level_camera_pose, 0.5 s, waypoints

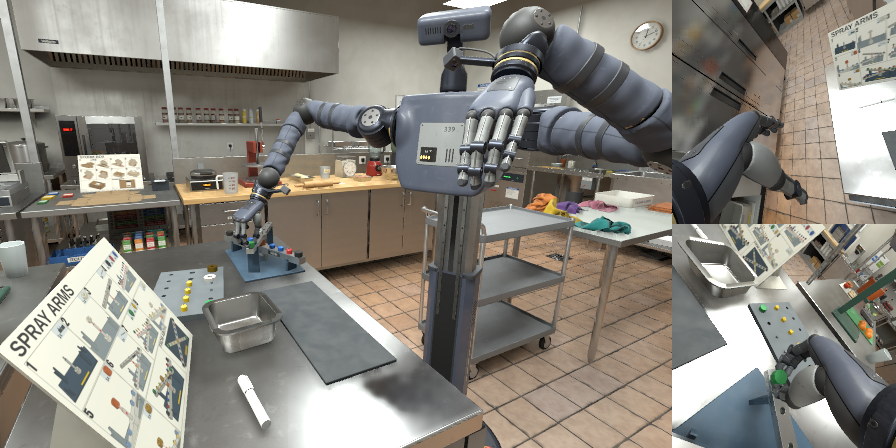R -277 365 1131, 1 100 0, -63 0 -78, 18, tips 14 29 124, 24 62 125, 6 61 124, -10 42 56, -22 42 51. L 206 64 518, 0 100 0, 60 0 80, 96, tips 15 12 123, 21 -106 124, 4 -106 125, -13 -107 122, -28 -104 102. Base. Camera 1392, 0 26 97, 100 -1 0
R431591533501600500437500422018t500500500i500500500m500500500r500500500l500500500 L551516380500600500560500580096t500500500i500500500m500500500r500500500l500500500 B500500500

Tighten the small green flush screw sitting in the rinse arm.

R431591532500600500413500451003t505509498i499495499m500499500l501499500 L551516379
